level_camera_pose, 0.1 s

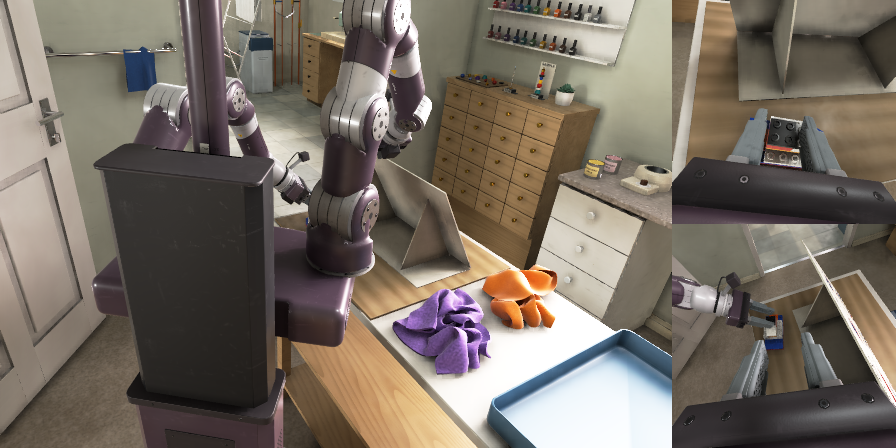R 109 422 1121, -28 67 69, 93 1 37, 41. L -13 649 1271, 75 63 19, 26 -2 -97, 40. Base. Camera 1549, 3 49 87, 100 -5 0
R527605530472567569593501537041 L497662568575563519526498403040 B500500500

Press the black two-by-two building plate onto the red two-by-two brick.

L494657567
